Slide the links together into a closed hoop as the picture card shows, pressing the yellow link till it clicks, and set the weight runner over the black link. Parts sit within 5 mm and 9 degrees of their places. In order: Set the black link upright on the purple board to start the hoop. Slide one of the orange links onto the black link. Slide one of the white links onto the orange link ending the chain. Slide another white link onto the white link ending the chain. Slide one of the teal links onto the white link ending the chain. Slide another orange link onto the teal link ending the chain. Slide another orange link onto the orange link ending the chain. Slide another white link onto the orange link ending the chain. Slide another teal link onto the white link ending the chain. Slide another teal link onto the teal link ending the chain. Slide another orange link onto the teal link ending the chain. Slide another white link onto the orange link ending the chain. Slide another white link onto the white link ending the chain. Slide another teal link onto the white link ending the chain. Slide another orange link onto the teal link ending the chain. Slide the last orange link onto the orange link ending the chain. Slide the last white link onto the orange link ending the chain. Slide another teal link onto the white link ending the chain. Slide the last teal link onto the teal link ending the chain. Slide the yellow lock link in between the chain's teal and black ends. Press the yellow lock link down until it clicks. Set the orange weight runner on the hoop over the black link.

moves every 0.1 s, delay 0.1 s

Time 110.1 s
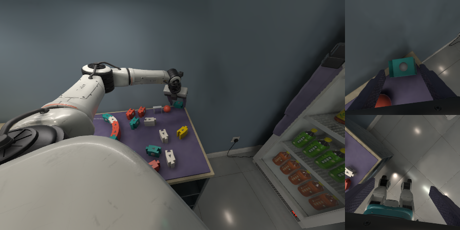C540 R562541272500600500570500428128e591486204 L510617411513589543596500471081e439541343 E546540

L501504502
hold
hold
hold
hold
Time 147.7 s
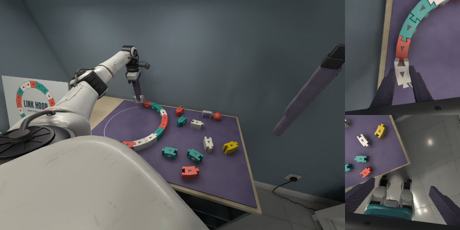C540 R562542272500600500570500428128e591487204 L445602413500600500504500400032e429545340 E546540

hold
hold
hold
L499500500
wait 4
L500502500
L500505499
L500507499
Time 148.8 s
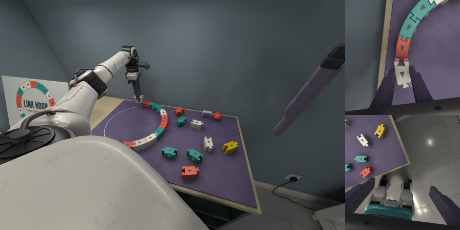C540 R562542272500600500570500428128e591487204 L445603413500600500504500400032e429546340 E546540

L500510500
L500515500
L500517500
L500516500
L500512500
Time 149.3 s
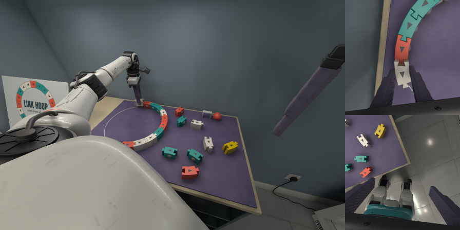C540 R562542272500600500570500428128e591487204 L444610412500600500504500400032e428548339 E546540

L500508500500500500512
hold
L501501500
hold
hold
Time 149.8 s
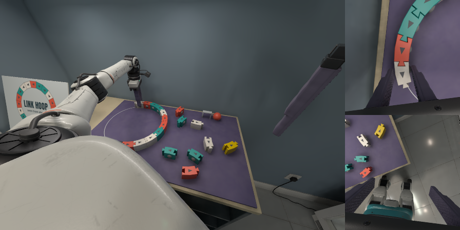C540 R562542272500600500570500428128e591487204 L445613412500600500504500400044e429549339 E546540

hold
L499492500
L501484499
L508481496
L516481491500502500500
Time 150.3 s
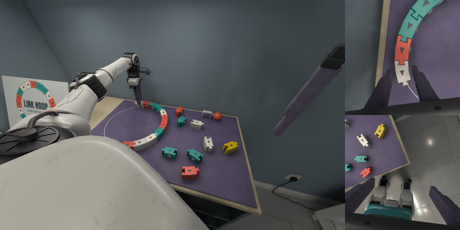C540 R562542272500600500570500428128e591487204 L446608412500600500504500400044e428548339 E546540

L528485484500504500500
L540491478500505500500
L549497473499506500500
L556500469499507499500
L558500467499508499500
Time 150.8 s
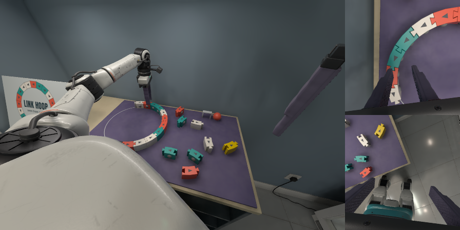C540 R562542272500600500570500428128e591487204 L469603399500600501494501400044e426549338 E546540

L558500467499508500500
L559501468499507500500
L559501468499507499500
L558500467499508499500
L557500468500508500500
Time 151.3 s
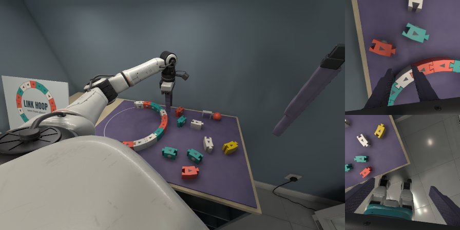C540 R562542272500600500570500428128e591486204 L502603381500600500479500402044e440553342 E546540

L558500468500507500500
L557501469500507499500
L548503473500506499500
L536505479500505500500
L524507487499504500500
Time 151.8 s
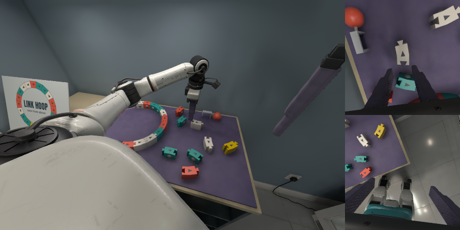C540 R562542272500600500570500428128e591486204 L530604365499600501467500405044e461556343 E546540

L515507492
hold
L502501499
L500500500
hold
L500501500
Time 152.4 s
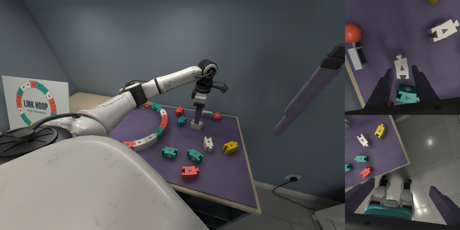C540 R562542272500600500570500428128e591487204 L534606363500600500466500406044e464557342 E546540

L500506500
L500511501
L500513501
L500513500
L500510500
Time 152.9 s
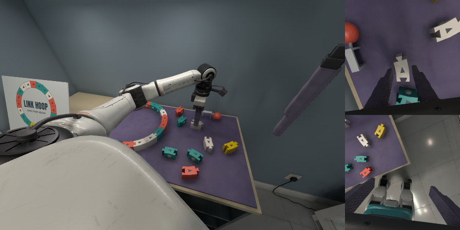C540 R562542272500600500570500428128e591487204 L534612363500600500466499406044e464559342 E546540

L500506500501501500477
hold
hold
hold
hold
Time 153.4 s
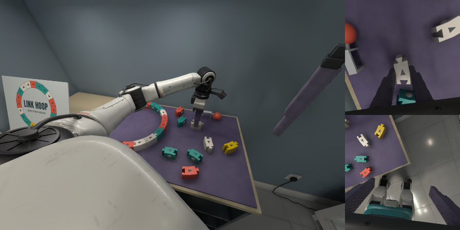C540 R562542272500600500570500428128e591487204 L534613363500600501465500406032e463559341 E546540

hold
L500499500
L500491500
L500482500
L500476500
L499472500500499500500e498480504
L494474502499494500500e494476505
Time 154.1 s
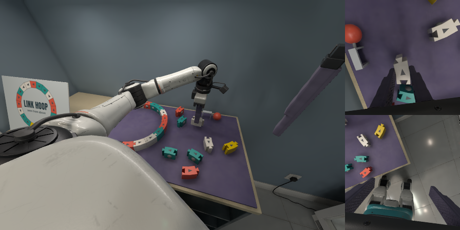C540 R562542272500600500570500428128e591487204 L534603363500600501465501406032e463554343 E546540

L488480506499487500500e489481504
L479489510500477500500e482489503
L471495513500469500500e474498501
L464498516500462500500
L460500518500457500500
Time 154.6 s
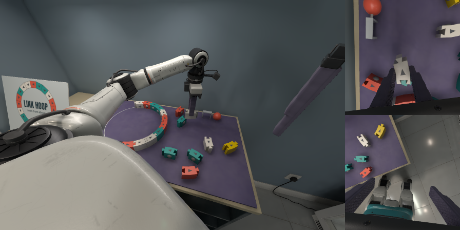C540 R562542272500600500570500428128e591487204 L520597369500600500514500401032e452549344 E546540

L459500519500455500500
L458500519500454500500
L458500519500454501500
L458500519500454501500
L458500519500454500500
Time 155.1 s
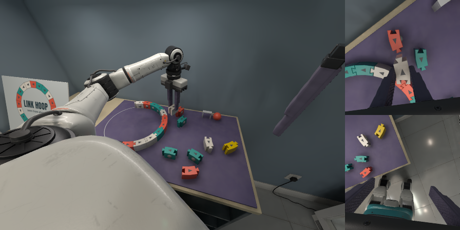C540 R562542272500600500570500428128e591487204 L497597380500600500586500449032e435548341 E546540

L458500520500455500500
L458500519500455501500
L458500519501455501500
L458499519501454500500
L458500519500454500500
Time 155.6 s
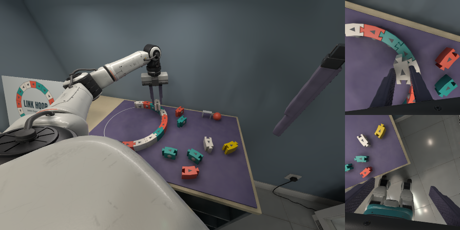C540 R562542272500600500570500428128e591487204 L473597391500600500594500535032e423546337 E546540

L458500519500455500500
L459500519501455501500
L458499519501454501500
L458500519500454500500
L458500519500455500500
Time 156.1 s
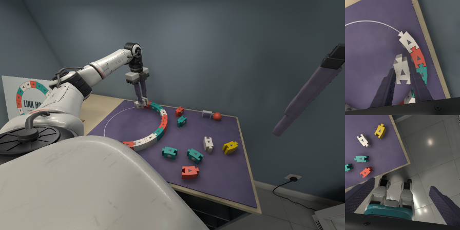C540 R562542272500600500570500428128e591487204 L449597401500600500532500595032e418544335 E546540

L460500519501456501500
L466501516501463501500
L473504513501471501500
L482507509500480501500
L490509505500489501500
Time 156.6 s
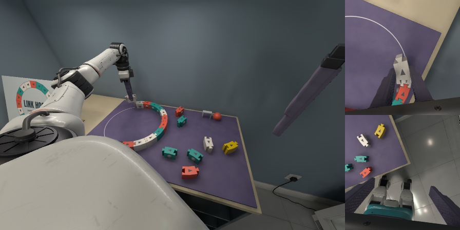C540 R562542272500600500570500428128e591487204 L432599409500600500468500595032e420544336 E546540

L496508502501495501500
L498507501
hold
hold
hold
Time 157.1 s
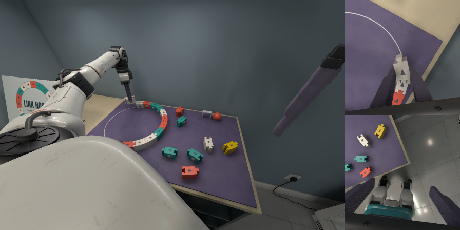C540 R562542272500600500570500428128e591487204 L431602410499600501464499593032e420545336 E546540

L500501500500501499500
L500502500500502499500
L499504500
L500507500
L500511500
L501515500
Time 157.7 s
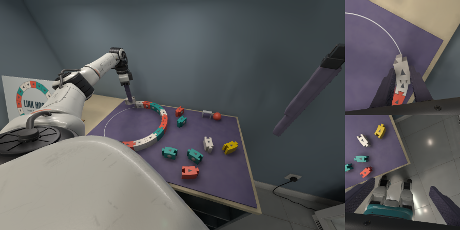C540 R562542272500600500570500428128e591487204 L431605410500600501466500594032e419545336 E546540

L501517500
L501516500
L500512500
L500508500500500500512
hold
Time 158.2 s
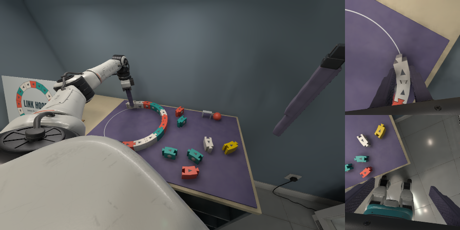C540 R562542272500600500570500428128e591487204 L431613410500600500466500594032e419548335 E546540

L500501500
hold
L500500500
hold
hold
L500492500
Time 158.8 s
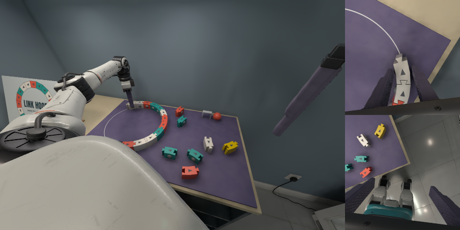C540 R562542272500600500570500428128e591487204 L431613410500600500466500594044e419548335 E546540

L501484499500501500500
L506481497500506500500
L513482494500512500500
L523485489500520500500
L532490484500529500500
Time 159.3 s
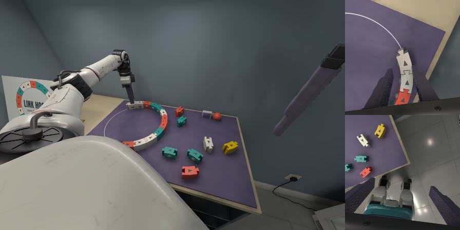C540 R562542272500600500570500428128e591487204 L437604407500600501484499599044e417545334 E546540

L540496480500536500500
L545499478499541500500e500499500
L547501478499542500500e505500503
L547500478499542500500e508502504
L547500477499543500500
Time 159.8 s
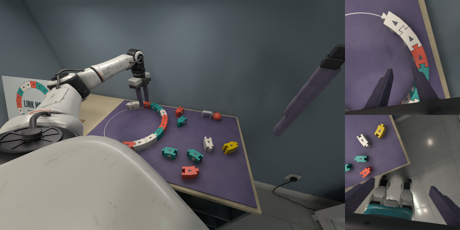C540 R562542272500600500570500428128e591487204 L462603395499600501558500582044e418545335 E546540

L548500477499543499500
L547500477499542499500
L547500478500542500500
L547500478500542500500
L547500478499542500500
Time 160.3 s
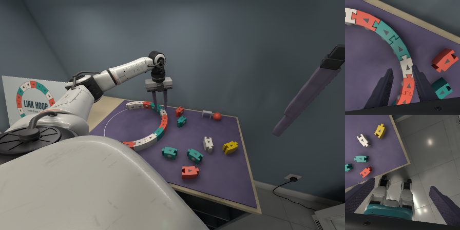C540 R562542272500600500570500428128e591487204 L488603383500600500599500512044e428549339 E546540

L546500478499543500500
L545501478500542499500
L539503481500535499500
L530506485500527500500
L519507491500518500500
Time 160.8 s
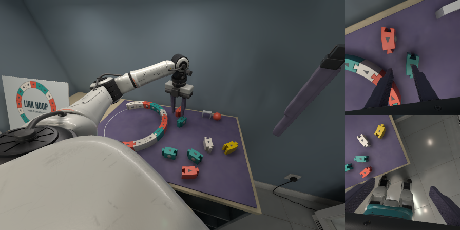C540 R562542272500600500570500428128e591487204 L511604372499600500583501444044e443552343 E546540

L512506495500510499500
L506504497500505499500
hold
hold
hold
L500506500
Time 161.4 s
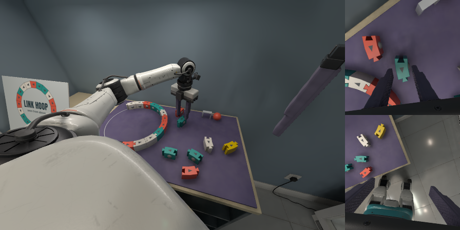C540 R562542272500600500570500428128e591487204 L514606370500600501577500436044e445553343 E546540

L500512501
L499514501
L500512500
L500509500
L500506500500500500477
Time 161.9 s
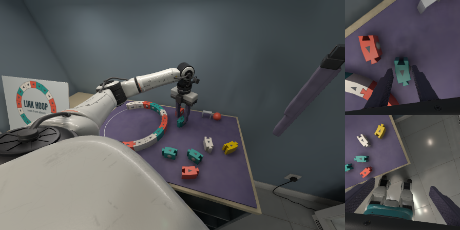C540 R562542272500600500570500428128e591487204 L514612370500600500577500436044e445555342 E546540

hold
hold
hold
L500499500
L500491500
